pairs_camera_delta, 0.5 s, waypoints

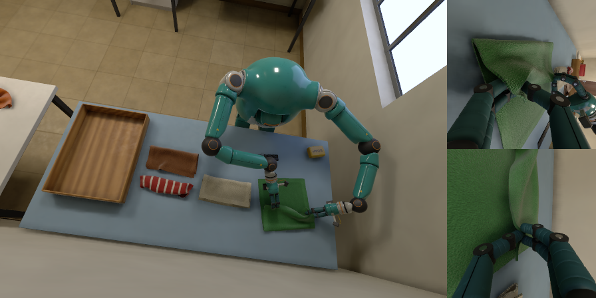R 265 294 1072, 17 93 32, 6 32 -95, 0, tips 0 -6 143, 12 6 145, -12 6 145. L 444 339 1075, -83 32 46, -56 -43 -71, 0, tips 0 6 143, 12 -7 145, -12 -7 145. Base. Camera 1117, 10 -37 -92

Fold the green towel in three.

R: position x=+7 y=+4 z=+9 rotation rx=+0.8 ry=-0.2 rz=+0.1 thumb thumb_x=+0 thumb_y=+5 thumb_z=-3 index index_x=+0 index_y=-4 index_z=-2 middle middle_x=+0 middle_y=-3 middle_z=-2 | L: position x=+3 y=+2 z=+5 rotation rx=+0.1 ry=+0.0 rz=+0.0 thumb thumb_x=+0 thumb_y=-9 thumb_z=-5 index index_x=+0 index_y=+7 index_z=-3 middle middle_x=+0 middle_y=+7 middle_z=-3 | base forward=+0 left=+0 turn_left=+0.0
